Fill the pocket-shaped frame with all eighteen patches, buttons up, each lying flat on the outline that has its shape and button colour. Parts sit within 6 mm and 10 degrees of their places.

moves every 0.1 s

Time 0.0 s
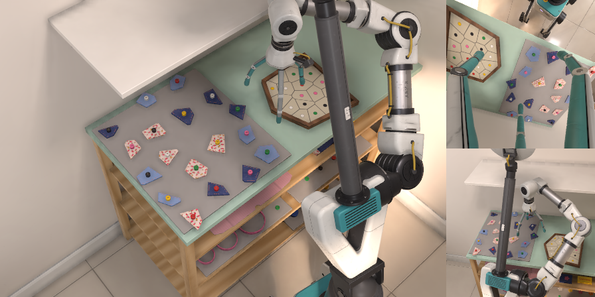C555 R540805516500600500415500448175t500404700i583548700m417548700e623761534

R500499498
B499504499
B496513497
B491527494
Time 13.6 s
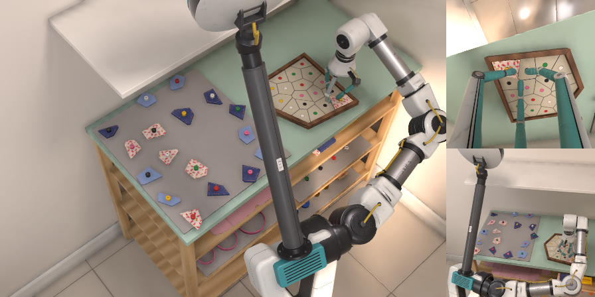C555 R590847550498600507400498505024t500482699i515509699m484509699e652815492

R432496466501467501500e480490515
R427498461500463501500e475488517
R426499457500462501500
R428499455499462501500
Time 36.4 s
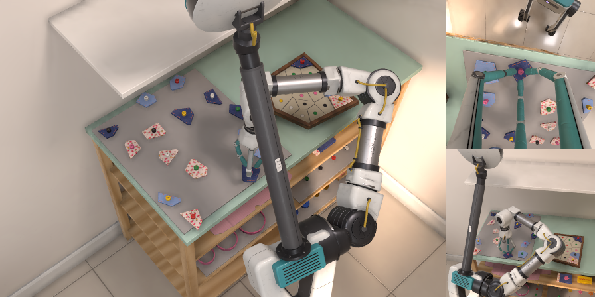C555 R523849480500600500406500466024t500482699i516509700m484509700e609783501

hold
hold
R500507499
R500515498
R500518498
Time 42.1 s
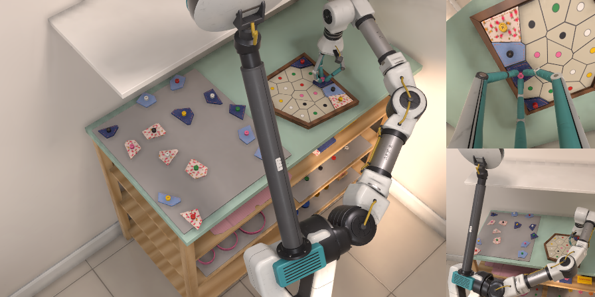C555 R588853577500600500405500531011t500489699i510506699m490506699e633803501

hold
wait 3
R500498499t500504499i494496498m506496498
Rt500501499i498499499m502499499
R500497498t500499500i501500500m499500500
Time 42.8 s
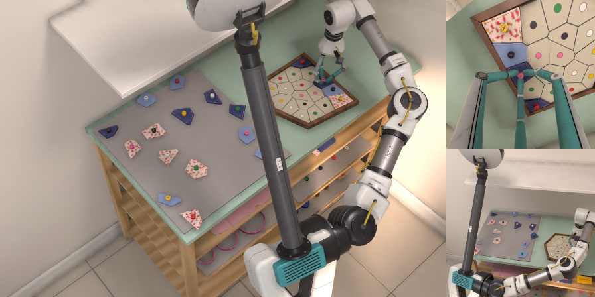C555 R589854577500600500405500531012t500488699i511506699m489506699e634803501

R500496498t500499500i501501500m499501500
R500492498t500498500i501501500m498501500
R498487498t500498500i502501500m498501500
R491483495500499500500t500496500i503502500m497502500
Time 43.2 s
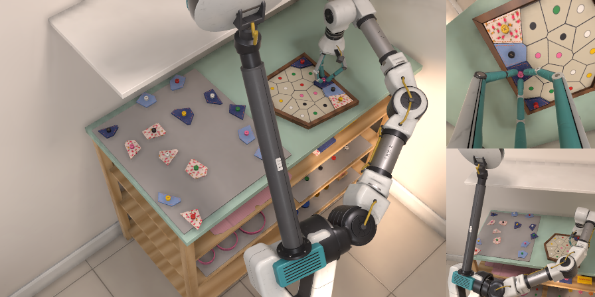C555 R589852576500600500405500531017t500485699i513507699m487508699e634802501

R481481492i503502500
R467483486t500497500m498501500e485491503
R453487480501499501500i501501500e482491506
R439492474e480492506
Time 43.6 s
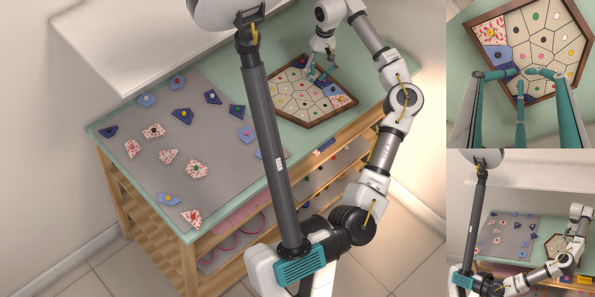C555 R578847572499600500405499530023t500482699i515509699m484509699e630799502

R429496470500499501500i501500500e473493509
R424498468500499501500e468494511
R422499467500498501500e463494512
R421499467500498502500e460493511
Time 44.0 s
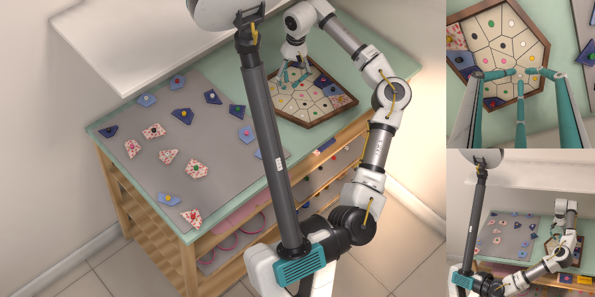C555 R553847563499600500404499528024t500482699i516509699m484509699e621796504

R421498467
R421499467499499502500
R421500468500499502500
R421498467500499502500
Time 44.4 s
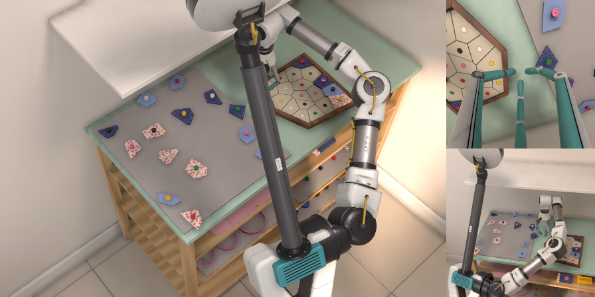C555 R527847553497600500404497527024t500482699i516509699m484509699e607793507

R421498467500498502500
R421498467
R421499467e436497499
R421499467500499502500e435497495
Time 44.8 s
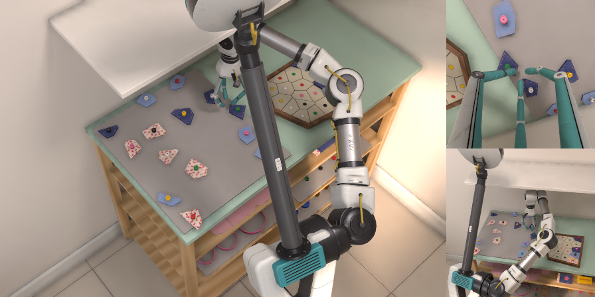C555 R501847543496600500403496526024t500482699i516509699m484509699e587791508

R421499467
R422498467501498502500
R422499467
R422499467500498502500
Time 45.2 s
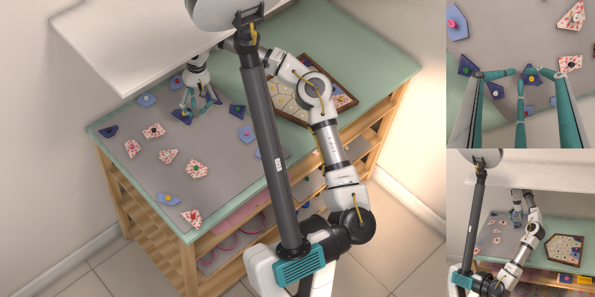C555 R475847533495600500403495524024t500482699i516509699m484509699e565790504

R422500468
R428501470
R436504473501499501500
R450506478501499501500
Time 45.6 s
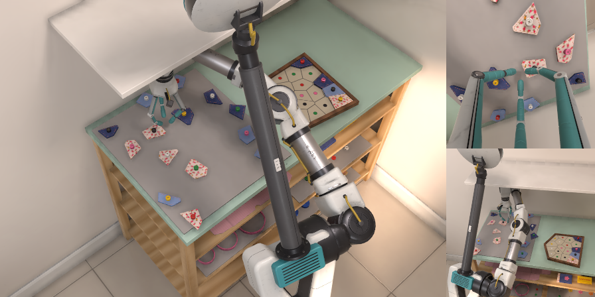C555 R452847524494600499403494523024t500482699i516509699m484509699e541794495

R464506483
R480505490
R491502495
hold
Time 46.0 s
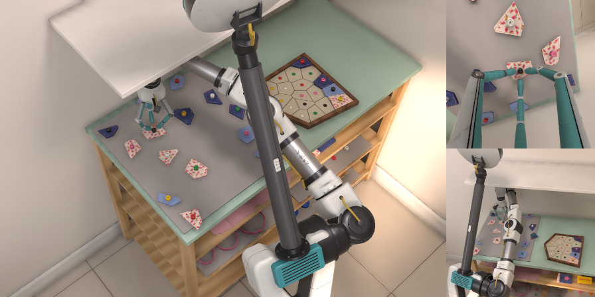C555 R444849521493600500403494522024t500482699i516509699m484509699e531797489

hold
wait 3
R501500498
R502500498
hold
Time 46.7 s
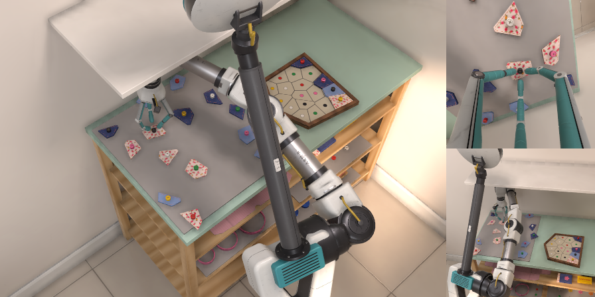C555 R444849521493600500403493522024t500482699i516509699m484509699e531797490

hold
hold
hold
R500508497
R500515497
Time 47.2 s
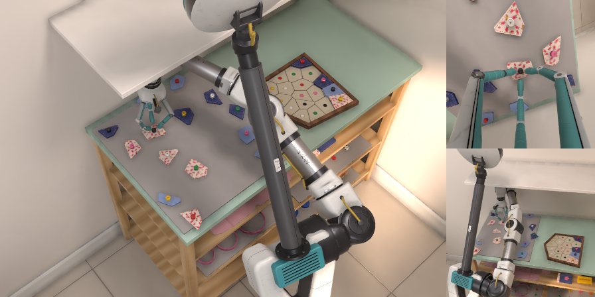C555 R445850521493600500403493522024t500482699i516509699m484509699e532797490

R500518497
R500514498t500502500i498499500m502499500
R500508498t500504500i496498500m504498500
Rt500504500i496498500m504498500
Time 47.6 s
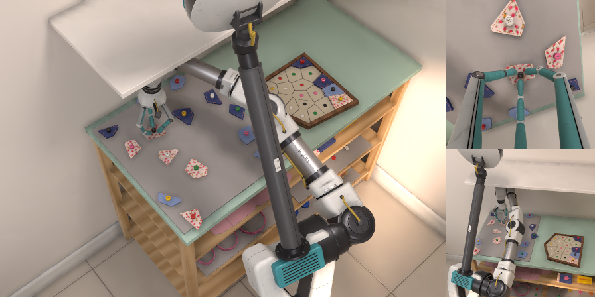C555 R444855521493600500403493522020t500484699i514508699m486508699e533799492

Rt500504500i496498500m504498500
Rt500504500i496498500m504497500
Rt500504500i496498500m500499500
Rt500504500i499500500
Rt500503499i495497498m506496498
Rt500506498i491494496m512493496
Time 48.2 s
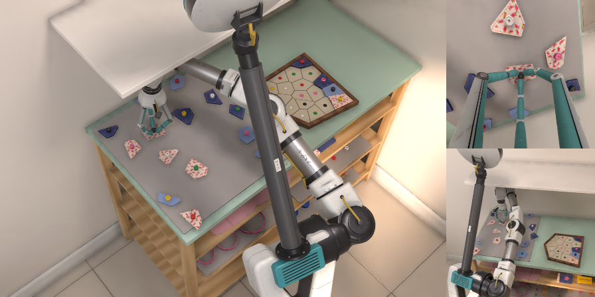C555 R444855521493600500403493522012t500489699i510506700m489507700e533799492

hold
Rt500505498i492496497m509495497
R500497498i491496497
R500491498
R505483499500498500500m509495496
R514477501500496500500
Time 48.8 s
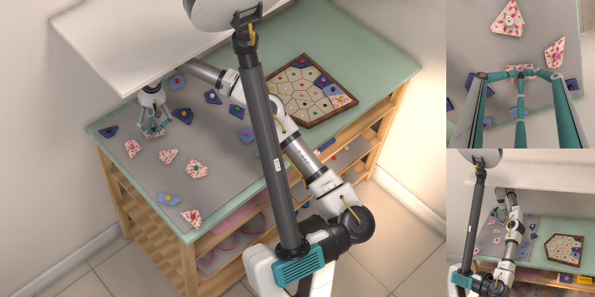C555 R444853521493600500403494522011t500489699i510506699m489506700e533798491

R528478505500492500500
R544482509500487500500
R559488512500482500500
R573493515500478500500
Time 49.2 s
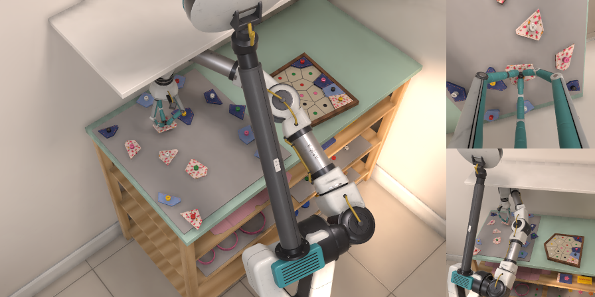C555 R456847523493600499401493510011t500489699i510506699m489506699e546793497

R581497516500475500500
R584498517500474500500e580499527
R585498517500473499500e578503520
R585499517499473499500e574505515
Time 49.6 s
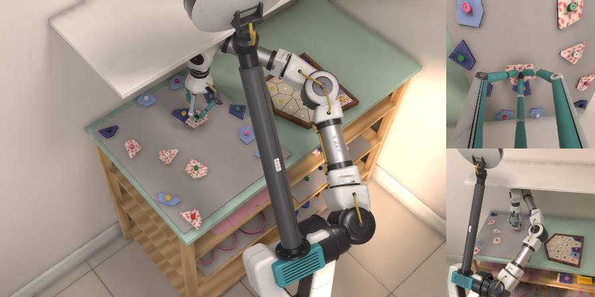C555 R483847529493600498402493481011t500489699i510506699m489506699e574791507

R585499517499473499500e572509511
R585498517499474499500e570512507
R585498516500474499500
R585500517500474499500
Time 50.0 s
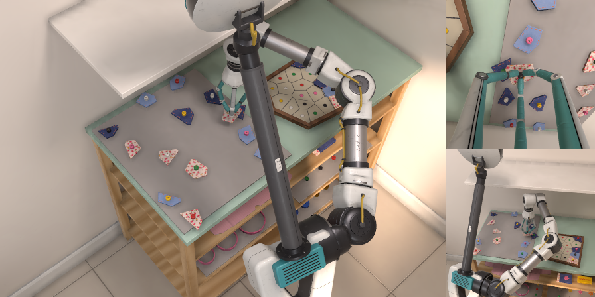C555 R512847535494600496412493453011t500489699i510506699m489506699e599794509

R585500518500473499500
R585498517500473499500
R585498517500473499500
R585499517500474499500e555516485
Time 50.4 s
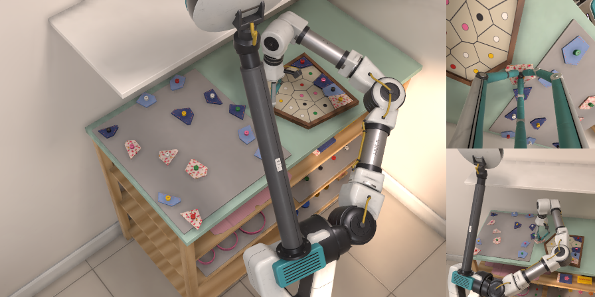C555 R540847540496600494430493429011t500489699i510506699m489506699e620800506

R585498517500474499500
R585498517500473499500
R581499516500474499500
R574501515500476499500
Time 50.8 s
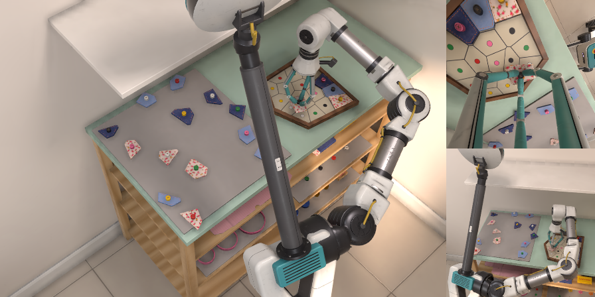C555 R568847546498600493454493411011t500489699i510506699m489506699e637805500

R562503512501481499500
R547504509501485499500
R530503505500490499500
R515501502m509496497
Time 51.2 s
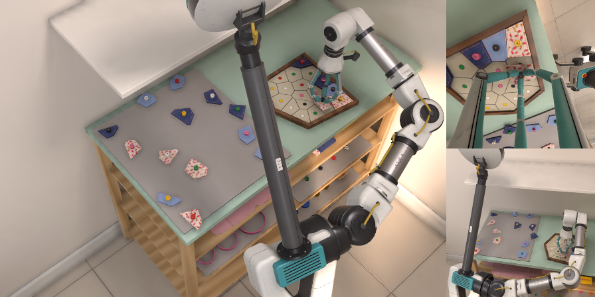C555 R586848550499600493472493404011t500489699i510506699m489506699e646809496

R505499500e501500499
Re499498500
hold
hold
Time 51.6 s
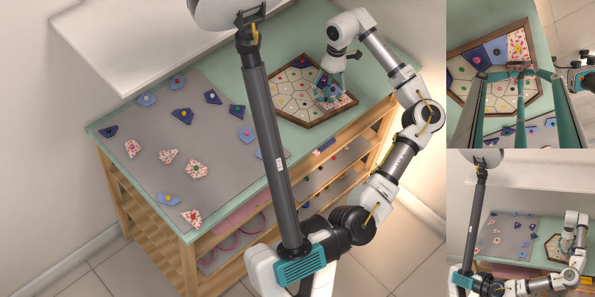C555 R588848550500600493474493404011t500489699i510506699m489506699e646809495

hold
R499499499501500500500
hold
R499501499
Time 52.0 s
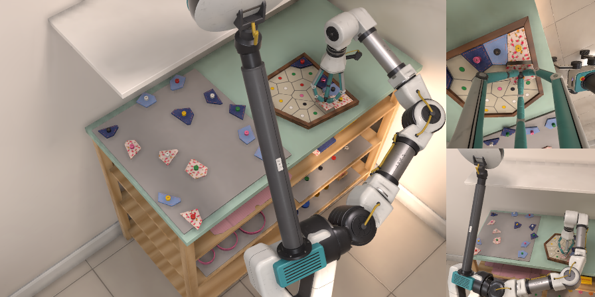C555 R587849550500600494474494404011t500489699i510506699m489506699e646809495

R499505499500499500500
R500509499500498500500
R500510499
R501509498
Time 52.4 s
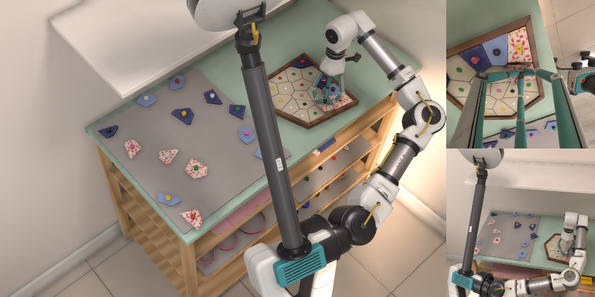C555 R587852550500600494476494403011t500489699i510506699m489506699e647810495

R503508498
R503505498
hold
R501500499
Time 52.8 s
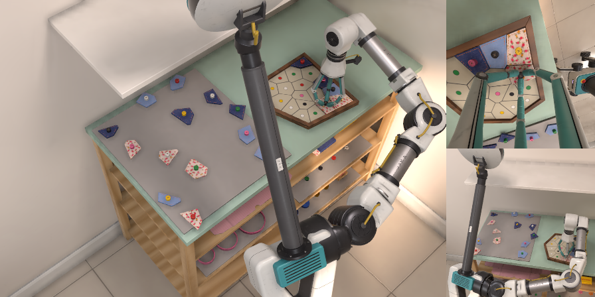C555 R588854550500600494476494403011t500489699i510506699m489506699e648811495

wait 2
R500498499t500503499i495498498m505498499
Rt500499500i500499500m500499500
Ri501500500m499500500
R499496498t500498500i501501500m499501500
R499492498t500498500i502501500m498501500
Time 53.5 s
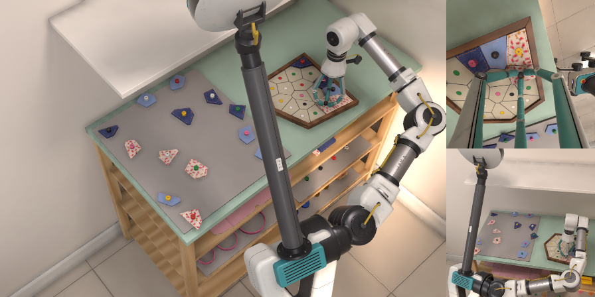C555 R589854550500600494476494403015t500487699i511507700m488507700e648811495

R498487498t500497500i502502500m498501500
R492483494t500496500i504502500m497502500
R483482488
R469485479501500500500
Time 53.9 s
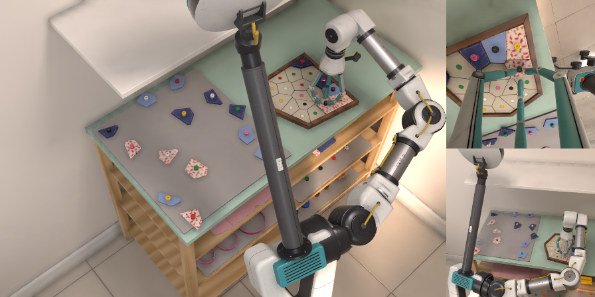C555 R585849548500600494476494403023t500483699i515509700m485509700e646810495

R457488470t500499501e486491507
R445493460502500500500e483489508
R438495451502500500500t500499500e480487509
R435498444502500500500
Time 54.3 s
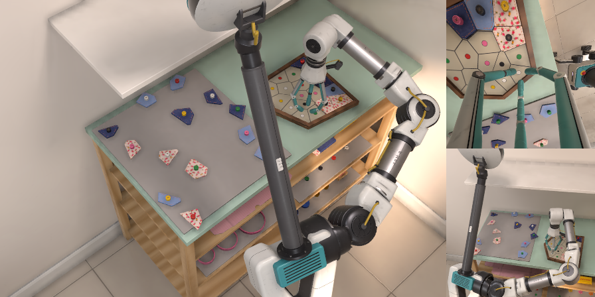C555 R568847536500600496476496403024t500482700i515509700m484509700e641806497

R436498439502500501500
R440499435502500501500
R444500434e473485509
R451502436501500501500
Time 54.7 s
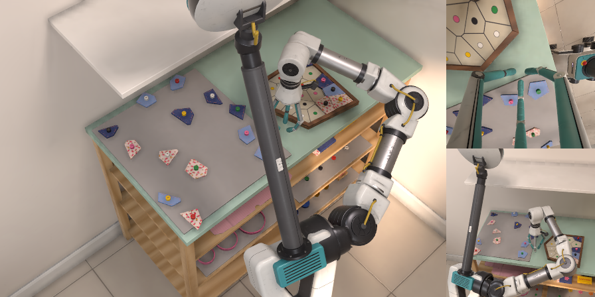C555 R548847516500600499476499403024t500481699i516509700m484509700e633801501

R458504441501500500500
R469506452
R478507464
R488505479500500501500
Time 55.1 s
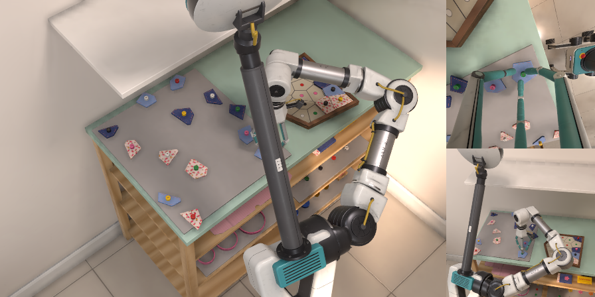C555 R538849501501600500476500403024t500481699i516509700m484509700e624796503

hold
hold
R500499498
hold
hold
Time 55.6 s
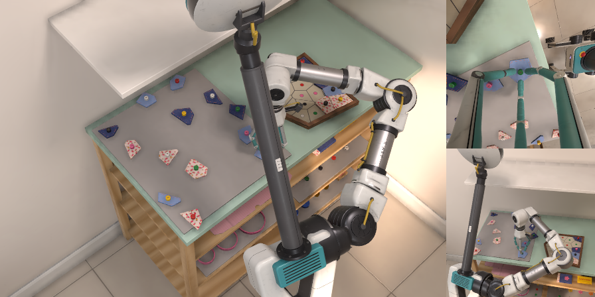C555 R537850500500600500476500403024t500481699i516509700m484509700e624796503

R499506499
R498513499
R499516500
R499513499t500502500i497499500m503498500
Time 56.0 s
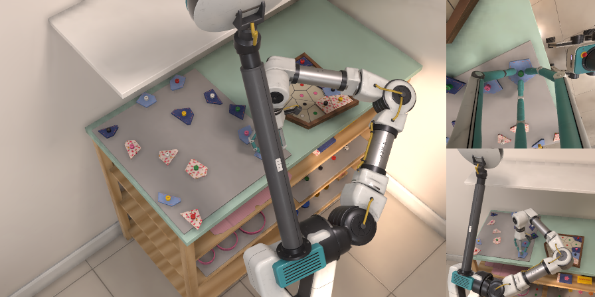C555 R537854500500600500476500403024t500482699i515509700m484509700e624797504

R500508499t500504500i495497500m505497500
Rt500504500m505497500
R499501499t500504500i495497500m505497500
Rt500504500i495497500m505497500
